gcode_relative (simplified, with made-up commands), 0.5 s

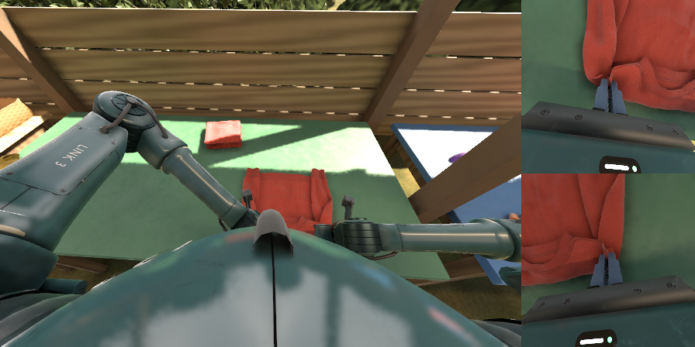R 303 -187 34, 35 -1 -94, -1 -100 0, 4. L 305 33 34, 34 0 -94, -1 -100 0, 4. Base. Head 3 52. Camera 105 4 574, 62 3 -78, 5 -100 0

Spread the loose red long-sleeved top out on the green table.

T1 G91 G1 X9.2 Y4.0 Z0.0 A0.0 B0.0 C0.0 S2.9
T2 G91 G1 X10.2 Y4.1 Z0.1 A0.0 B0.0 C0.0 S1.3
M100 (base) -9.2 -4.0 0.0
